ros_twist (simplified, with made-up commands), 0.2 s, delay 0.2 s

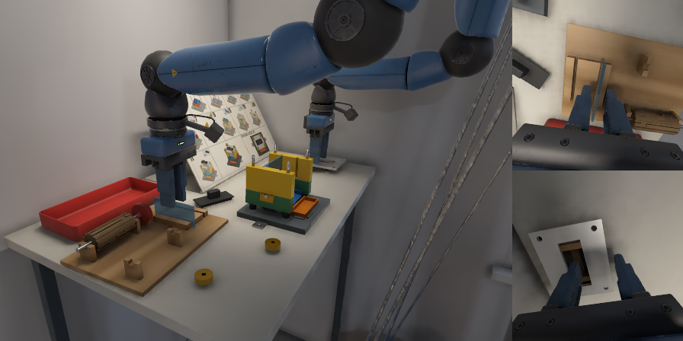R 402 -273 40, 0 0 -100, 3 100 0, 48. L 535 190 63, 0 1 -100, -5 100 1, 22. Base. Camera 129 626 326, 44 -83 -34, -88 -47 2

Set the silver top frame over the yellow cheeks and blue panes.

right_twist: {linear: {x: 0.000, y: 0.000, z: -0.010}, angular: {x: 0.00, y: 0.00, z: 0.00}}
right_gripper: {position: 0.048}
left_twist: {linear: {x: 0.002, y: 0.000, z: -0.015}, angular: {x: 0.00, y: 0.00, z: 0.00}}
left_gripper: {position: 0.022}
cmd_vel: {linear: {x: 0.000, y: 0.000}, angular: {z: 0.00}}
